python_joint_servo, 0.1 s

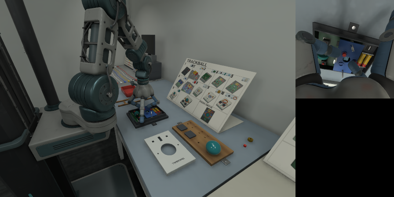R joints 64 -99 14 131 0 35 64, 370 21 834, 0 0 -100, 87 -48 0, 30, tips 0 -25 127, 124 0 138, 0 25 127, -124 0 139. Torso joints 551. Base. Camera 122 -572 1224, 37 81 -45, 90 -43 -2
arm.servo_j([1.116, -1.734, 0.242, 2.286, -0.003, 0.614, 1.125])
arm.gripper.move(0.030)
arm.move_thumb(0.000, -0.025, 0.127)
arm.move_index(0.124, 0.000, 0.138)
arm.move_middle(0.000, 0.025, 0.127)
arm.move_ring(-0.124, 0.000, 0.139)
torso.move(0.551)
base.move(0.000, 0.000, 0.000)

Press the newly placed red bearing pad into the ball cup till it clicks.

arm.servo_j([1.117, -1.693, 0.260, 2.264, -0.002, 0.618, 1.088])
arm.gripper.move(0.031)
arm.move_ring(-0.123, 0.000, 0.138)
